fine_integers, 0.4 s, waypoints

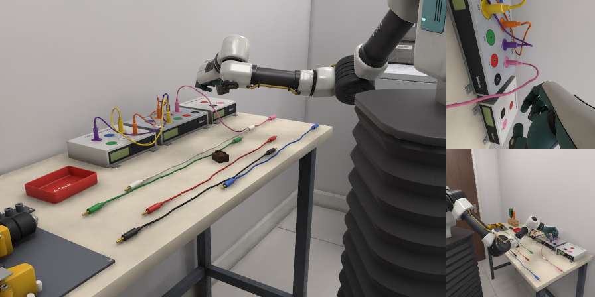R 441 -623 107, -22 -71 -66, 95 -31 2, 10, tips 18 29 107, 18 65 108, 6 43 74, -10 40 66, -21 39 59. Base. Camera 364 706 390, 4 -94 -33, -100 -4 -1
44122,-62259,10686,20180,14538,-8913,964,1751,2932,10656,1779,6464,10802,597,4329,7398,-993,4010,6603,-2107,3935,5941,0,0,0

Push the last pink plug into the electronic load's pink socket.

42884,-62552,9192,20969,14790,-8381,978,1781,2927,10671,1774,6514,10779,572,4316,7416,-998,4019,6590,-2162,3938,5902,3,2,-5
